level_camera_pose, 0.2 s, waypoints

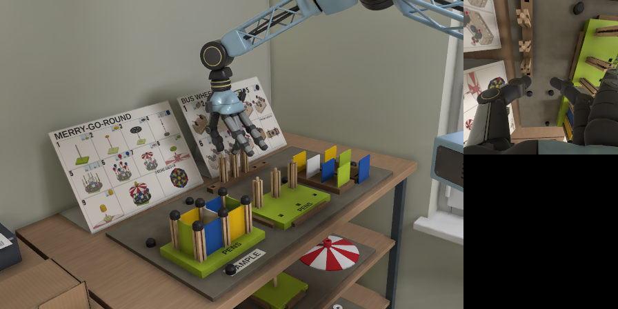R -38 467 1289, 4 100 -4, 72 -6 -69, 37, tips 0 -31 176, 30 121 160, 0 29 178, -30 121 160. Camera 627, -2 36 93, 100 5 0
R491617572504600496572494431037t500500500i500500500m500500500r500500500

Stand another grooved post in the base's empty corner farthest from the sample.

R487617578504600498572495431038t500499500i500503496m500501500r500503496
